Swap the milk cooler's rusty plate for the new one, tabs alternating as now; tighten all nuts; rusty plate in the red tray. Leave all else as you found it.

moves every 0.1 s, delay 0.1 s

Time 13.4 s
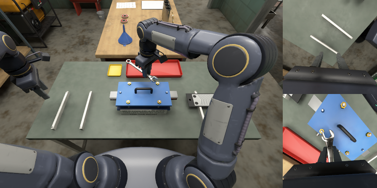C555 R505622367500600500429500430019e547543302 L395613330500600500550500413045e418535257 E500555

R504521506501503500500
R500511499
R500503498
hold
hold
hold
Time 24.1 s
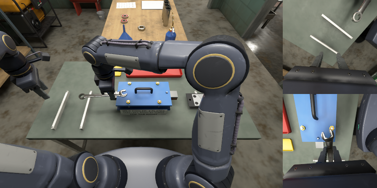C555 R465621331500600501512501401019e533541296 L395613330500600500550500413045e418535257 E500555

R501520494
R501511499
R501502499500500500500
R501499499
hold
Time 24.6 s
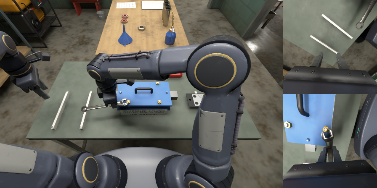C555 R466630326500600500520500402019e533542297 L395613330500600500550500413045e418535257 E500555

hold
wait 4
R499502495500497500500
R497506492500494500500
R499506494
R502503499
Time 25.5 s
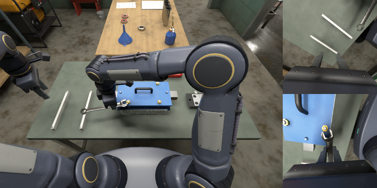C555 R465631324500600500525500403019e532542297 L395613330500600500550500413045e418535257 E500555

R504501501
R506499502
R507499503
R510499504
R512499504
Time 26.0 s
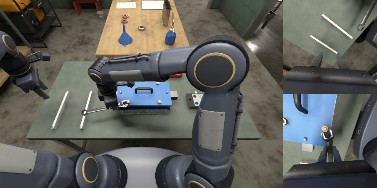C555 R466632325499600500526500403019e533542298 L396613330500600500550500413045e418535257 E500555

R509499503
hold
R502499499500500500500
hold
hold
R502499497500496500500
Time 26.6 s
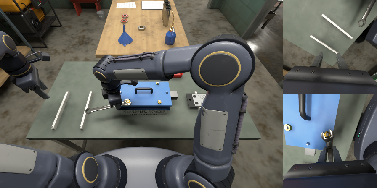C555 R469632327500600500526500403019e535542298 L395613330500600500550500413045e418535257 E500555

R502499495500492500500
R503499494500489500500
R504498493500486500500
R505498491500482500500
R506498491500480500500
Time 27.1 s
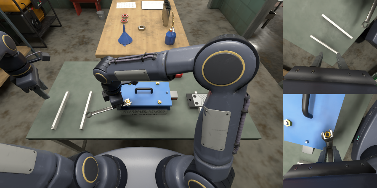C555 R470632325500600500539500408019e536541298 L396613330500600500550500413045e418535257 E500555

R507498491500479500500
R507498491500479500500
R508498492500480500500
R508498493500482500500
R506499495500488499500
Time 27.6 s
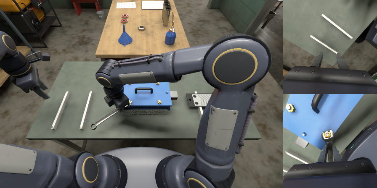C555 R473632322499600500568501427019e540541298 L396613330500600500550500413045e418535257 E500555

hold
hold
R501498499499502500500
R500498499499504500500
R498499495
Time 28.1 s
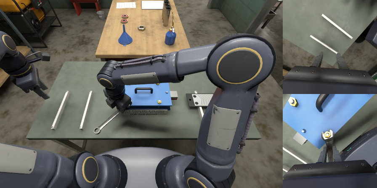C555 R474632321500600500575500434019e542541298 L396613330500600500550500413045e418535257 E500555

R496499490
R495497487
R495494487
R496488490
R501480495500500500500
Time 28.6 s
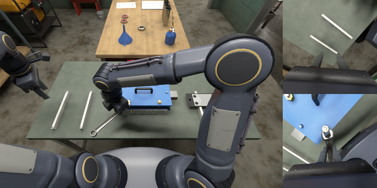C555 R471631317500600500574500432019e540541297 L395613330500600500550500413045e418535257 E500555

R516471498500496500500
R533466499500492500500
R549477498500488500500
R559492498500486500500
R562499498500485500500
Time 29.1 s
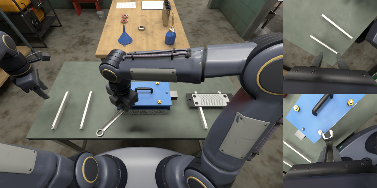C555 R484618316500600500581500441019e553536289 L395613330500600500550500413045e418535257 E500555

R563502498500484500500
R554512497500484500500
R543523498500486500500
R525525499500492499500
R509520499500497499500
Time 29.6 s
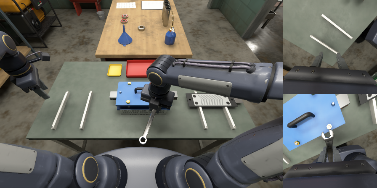C555 R513624315499600500594501466019e572534273 L395613330500600500550500413045e418535258 E500555

R501511499
hold
hold
R500499499
hold
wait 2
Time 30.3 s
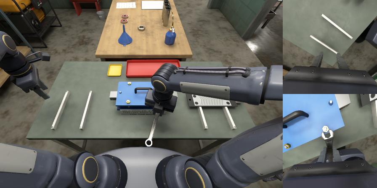C555 R515630315500600500595500469019e572535274 L395613330500600500550500413045e418535258 E500555

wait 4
R503503496500497500500
R504507493500494501500
R503506496
R502503500
R501501503
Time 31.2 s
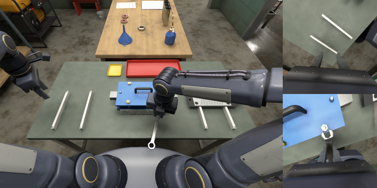C555 R516632314500600500597500474019e572535274 L395613330500600500550500413045e418535258 E500555

R500500504
R500499507500500500500
R501499510
R502500510
R501499507
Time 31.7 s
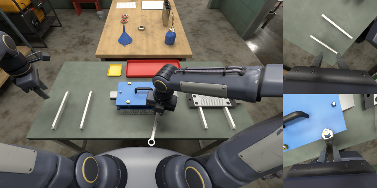C555 R516632317499600500597500474019e572535276 L395613330500600500550500413045e418535257 E500555

R501499503
hold
hold
R503499499500496499500
R505499499500492499500
R506499499500489500500
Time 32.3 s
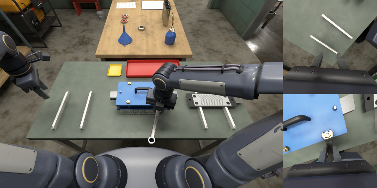C555 R517632319500600500597500476019e571536278 L395613330500600500550500413045e418535258 E500555

R508499499500485500500
R510499499500482500500
R511499500500479499500
R511499500500479499500
R510499501501480500500
